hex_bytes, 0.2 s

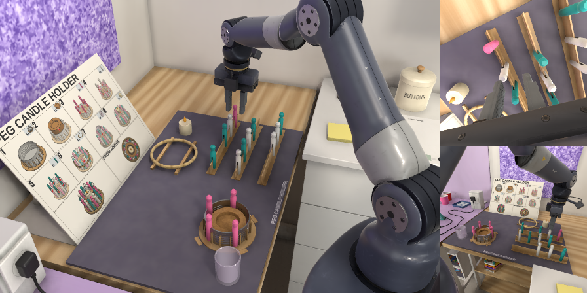R 39 650 1042, -1 100 0, 91 1 -41, 30. Base. Camera 1567, 0 60 80, 100 1 0

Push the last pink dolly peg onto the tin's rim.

9CF74881A7FF80570EBA4800800800
